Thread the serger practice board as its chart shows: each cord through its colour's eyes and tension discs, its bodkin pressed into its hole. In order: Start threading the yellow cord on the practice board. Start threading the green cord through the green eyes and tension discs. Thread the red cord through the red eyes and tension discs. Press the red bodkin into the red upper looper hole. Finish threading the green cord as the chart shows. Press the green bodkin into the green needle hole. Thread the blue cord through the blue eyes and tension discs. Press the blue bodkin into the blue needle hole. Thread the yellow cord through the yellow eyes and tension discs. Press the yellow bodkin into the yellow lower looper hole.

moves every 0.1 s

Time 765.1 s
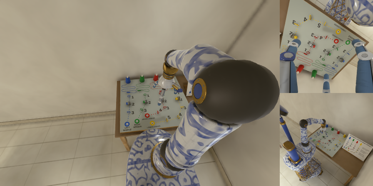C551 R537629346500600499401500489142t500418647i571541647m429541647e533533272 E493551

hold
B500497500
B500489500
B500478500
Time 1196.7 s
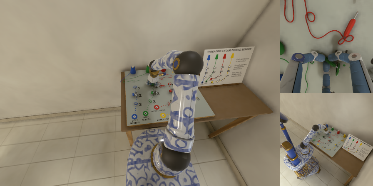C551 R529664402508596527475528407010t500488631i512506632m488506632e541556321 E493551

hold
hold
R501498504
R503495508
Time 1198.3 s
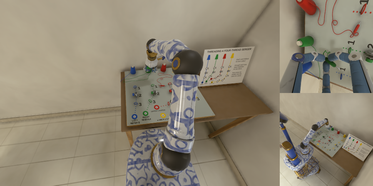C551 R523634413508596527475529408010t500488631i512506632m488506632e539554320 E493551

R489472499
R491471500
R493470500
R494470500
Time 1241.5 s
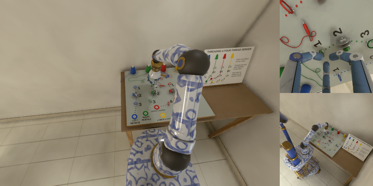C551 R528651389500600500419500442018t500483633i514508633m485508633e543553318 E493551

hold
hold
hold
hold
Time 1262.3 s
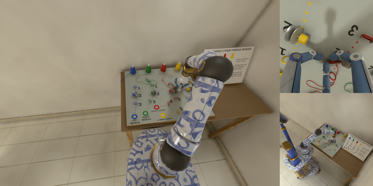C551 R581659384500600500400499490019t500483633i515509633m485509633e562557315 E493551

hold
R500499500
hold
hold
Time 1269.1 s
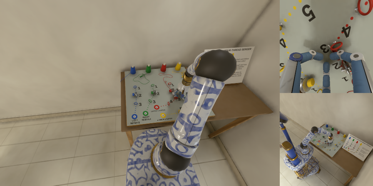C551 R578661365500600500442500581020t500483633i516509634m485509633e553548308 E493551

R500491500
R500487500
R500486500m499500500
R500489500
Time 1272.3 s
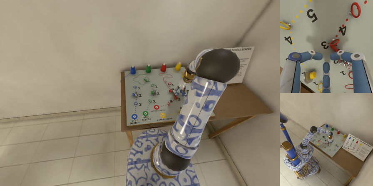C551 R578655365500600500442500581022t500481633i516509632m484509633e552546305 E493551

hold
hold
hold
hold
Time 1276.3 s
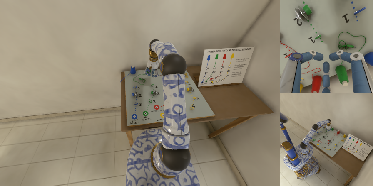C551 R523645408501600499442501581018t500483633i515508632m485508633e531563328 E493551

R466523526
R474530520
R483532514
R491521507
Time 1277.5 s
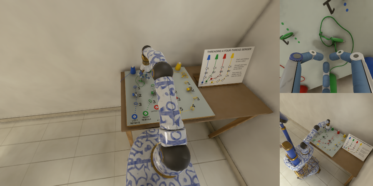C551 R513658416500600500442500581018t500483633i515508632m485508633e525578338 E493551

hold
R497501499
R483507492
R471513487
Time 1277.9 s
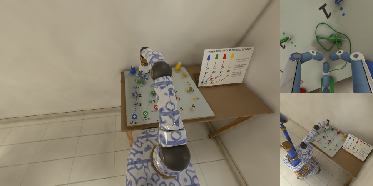C551 R508660414500600500442500581018t500483633i515508632m485508633e524577337 E493551

R478513490
R493510496
R500505500
hold
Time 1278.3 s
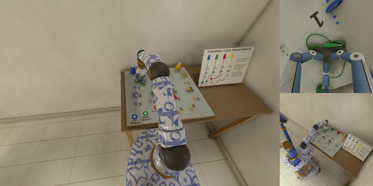C551 R504664412500600500442500581018t500483633i515508632m485508633e521577336 E493551

hold
hold
hold
hold
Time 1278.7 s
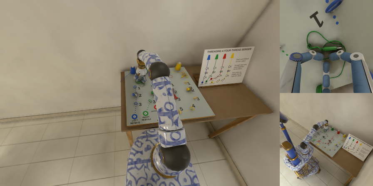C551 R504664412500600500442500581018t500483633i515508632m485508633e521577337 E493551

R500490500
R500482500
R500486499
hold
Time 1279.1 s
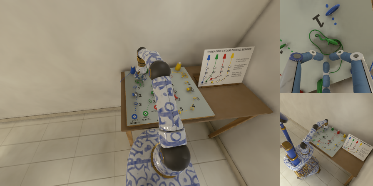C551 R504659412500600500442500581018t500483633i515508632m485508633e521575336 E493551

hold
hold
hold
hold
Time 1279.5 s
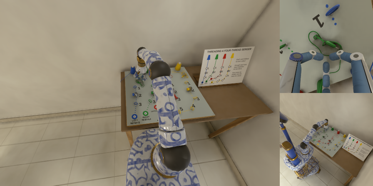C551 R504659412500600500442500581018t500483633i515508632m485508633e521575335 E493551

R487505486
R475511473
R481511479
R494509493
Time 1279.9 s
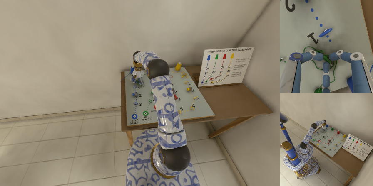C551 R497663405500600500442500581018t500483633i515508632m486508632e518570332 E493551

R500505500
R500503500m499501502
Rm498502503
hold
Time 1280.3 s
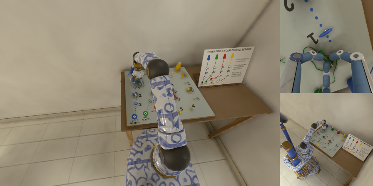C551 R497663405500600500442500581016t500484632i515508632m487508630e518571332 E493551

Rm497502503
Rm496502504
hold
Rm495502505
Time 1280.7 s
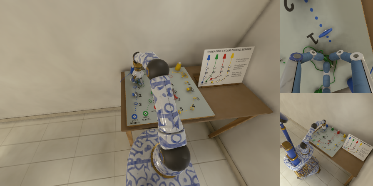C551 R497663405500600500442500581017t500484632i515508632m487508630e518571332 E493551

Rt500499500
R500501500m494503505
R500500500m494503505
R501499500m494503505
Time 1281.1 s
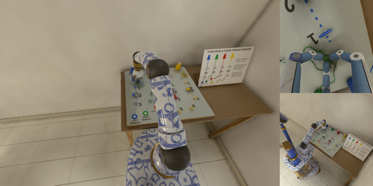C551 R497662405500600500442500581018t500483633i515508632m486508632e518570332 E493551

R501499501499501500500t500498500i501501500m492504505
R501500501497506499500
R501501501495511497500m494504503
R501501501493513497500
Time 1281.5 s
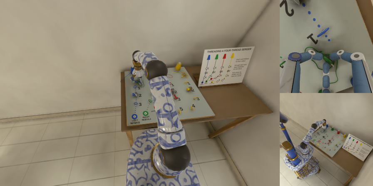C551 R497662405502600495451505587023t500481633i516509632m481510634e517573333 E493551

R501502501493514497500
R501502501493514497500
R501501501493514497500m502499498
R502500501493514497500m504498497
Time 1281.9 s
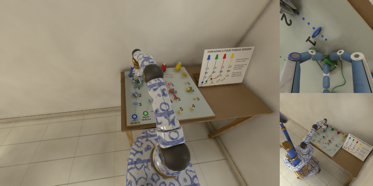C551 R498662405504599484471516594025t500481632i516509632m479512635e515581337 E493551

R502500501494512498500m505498497
R501502500496507499500m503498498
R501504500m502499499
R500504500500501500500
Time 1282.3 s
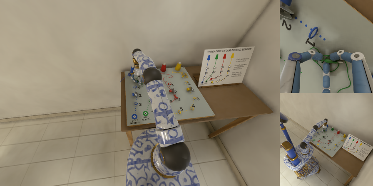C551 R498663405504598479480521596022t500481633i516509632m483510633e514588340 E493551

R500504500
hold
hold
R500500500
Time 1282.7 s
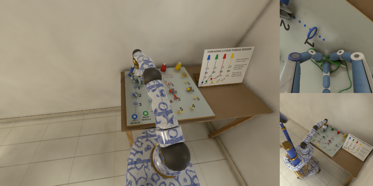C551 R498664405504598479481521596022t500481633i516509632m483510633e514588340 E493551

hold
hold
hold
hold
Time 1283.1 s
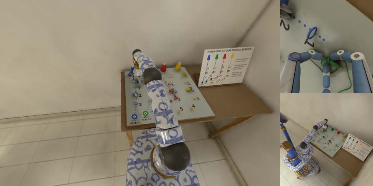C551 R498664405504598479481521596022t500481633i516509632m483510633e514588340 E493551

hold
Ri501501501
hold
hold
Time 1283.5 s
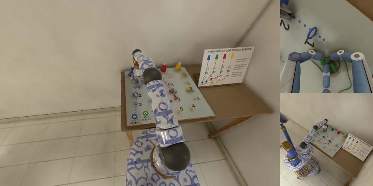C551 R498664405504598479481521596022t500481633i516509633m483510633e514588340 E493551

hold
hold
hold
hold
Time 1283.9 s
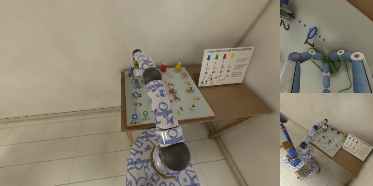C551 R498664405504598479481521596022t500481633i516509633m483510633e514588340 E493551

hold
hold
Ri501501500
hold
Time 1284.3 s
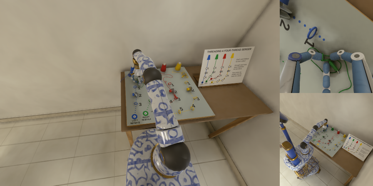C551 R498664405504598479481521596022t500481633i516509633m483510633e514588340 E493551

hold
R500501500506500501500
R500501499511500502500
R500501498513500503500i500501501
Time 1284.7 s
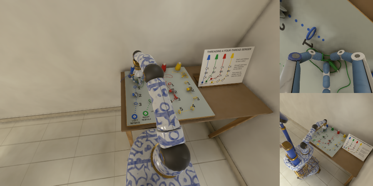C551 R498665405502599490480510597022t500481632i516510632m484509632e515580337 E493551

R500502499513500503500
R501501499508500501500
R500501500503500500500t500500501
hold
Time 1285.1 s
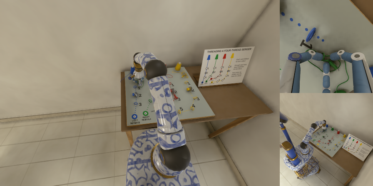C551 R498665405500600500480500598022t500481632i516510632m484509632e516571332 E493551

Rt500501501i498499500m502499500
Rt500504501i496497500m504498500
hold
Rt500503501i496497500m504497500
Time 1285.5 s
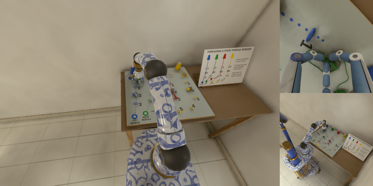C551 R498665405500600500480500598014t500485632i513507633m487508633e516571332 E493551

Rt500503501i496498500m504497500
Rt500503501i496498500m504497500
Rt500503501i496498500m505498500
Rt500503501i496497500m505498500
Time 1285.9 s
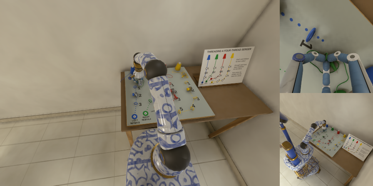C551 R498665405500600500480500598005t500489632i509505633m491505633e516571332 E493551

Rt500503501i496497500m505498500
Rt500503501i496497500m505497500
Rt500504501i495497500
Rt500501500i498499498m503499498
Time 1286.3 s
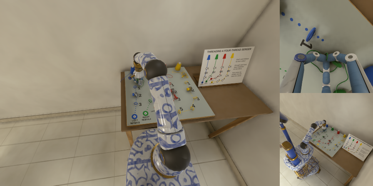C551 R498664405500600500480500598001t500491633i508504635m493504635e516571332 E493551

Rt500503498i494497495m506497495
Rt500504497i492496494m508496494
hold
hold
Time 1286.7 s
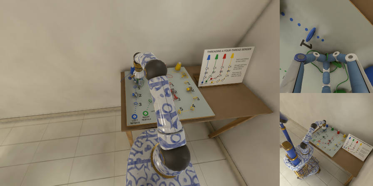C551 R498664405500600500480500598000t500491632i507504634m494503634e516571332 E493551

hold
hold
R500499500
R500493500
R501484500
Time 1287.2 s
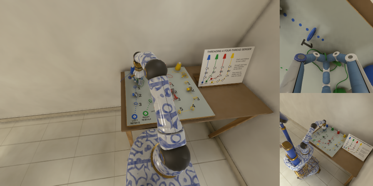C551 R498662405500600500480500598000t500492632i507504634m494503634e516571331 E493551

R501475500
R500472500
R500472500
R500472500
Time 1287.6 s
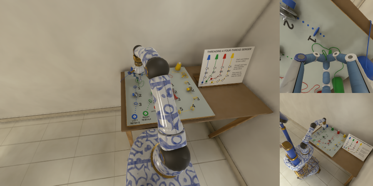C551 R498650405500600500480500598000t500492632i507504634m494503634e517567329 E493551

R500472500
R500472500
R500472500
R500473499
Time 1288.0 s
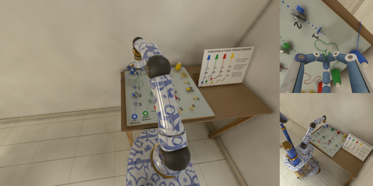C551 R498638405500600500480500598000t500492632i507504634m494503634e517564327 E493551

R500475500
R500484500
hold
hold
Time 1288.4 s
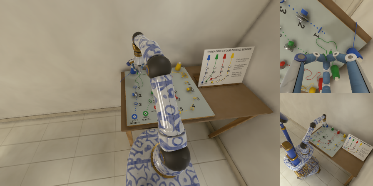C551 R498633405500600500480500598000t500492632i507504634m494503634e517563326 E493551

hold
hold
hold
hold
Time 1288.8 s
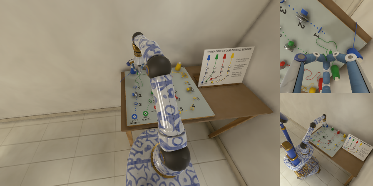C551 R498633405500600500480500598000t500492632i507504634m494503634e517563326 E493551

hold
hold
hold
hold
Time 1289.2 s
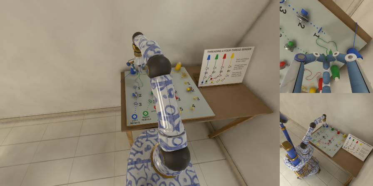C551 R498633405500600500480500598000t500492632i507504634m494503634e517563326 E493551

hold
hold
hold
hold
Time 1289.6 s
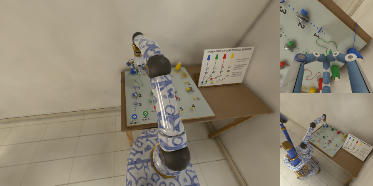C551 R498633405500600500480500598000t500492632i507504634m494503634e517563326 E493551

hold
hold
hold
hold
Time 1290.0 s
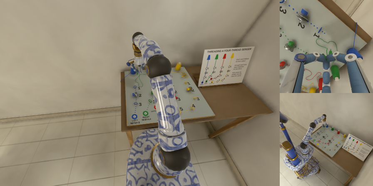C551 R498633405500600500480500598000t500492632i507504634m494503634e517563326 E493551

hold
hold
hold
E506500
E520500
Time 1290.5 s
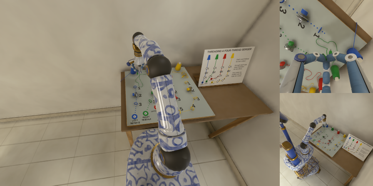C551 R499633405500600500481500598000t500492632i507504634m494503634e518563326 E494551

E541499
E564499
E587498
E609498
